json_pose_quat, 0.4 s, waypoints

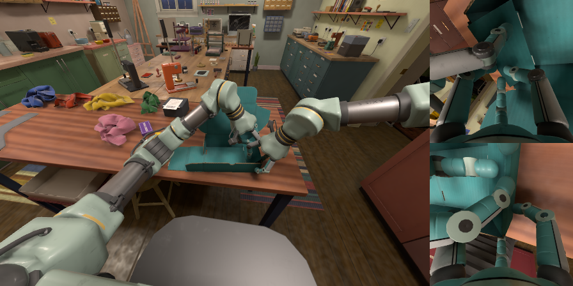R 474 -94 48, 15 33 -93, -35 -86 -36, 45, tips 0 -30 147, 25 15 146, -28 17 147. L 545 -86 82, 7 -56 -82, -12 82 -57, 18, tips 0 13 145, 16 -9 147, -16 -9 147. Base. Camera 107 11 465, 73 11 -68, 14 -99 0
{"right": {"position": [0.474, -0.094, 0.048], "rotation": [0.177, -0.965, 0.190, -0.043], "gripper": 0.045, "thumb": [0.000, -0.030, 0.147], "index": [0.025, 0.015, 0.146], "middle": [-0.028, 0.017, 0.147]}, "left": {"position": [0.545, -0.086, 0.082], "rotation": [0.017, -0.069, 0.952, -0.296], "gripper": 0.018, "thumb": [0.000, 0.013, 0.145], "index": [0.016, -0.009, 0.147], "middle": [-0.016, -0.009, 0.147]}, "base": [0.000, 0.000, 0.000]}

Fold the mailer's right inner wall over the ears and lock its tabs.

{"right": {"position": [0.475, -0.094, 0.048], "rotation": [0.178, -0.964, 0.190, -0.044], "gripper": 0.041, "thumb": [0.000, -0.029, 0.147], "index": [0.025, 0.014, 0.146], "middle": [-0.024, 0.013, 0.146]}, "left": {"position": [0.544, -0.082, 0.065], "rotation": [0.014, -0.072, 0.953, -0.293], "gripper": 0.021, "thumb": [0.000, 0.020, 0.147], "index": [0.016, -0.007, 0.146], "middle": [-0.017, -0.006, 0.146]}}
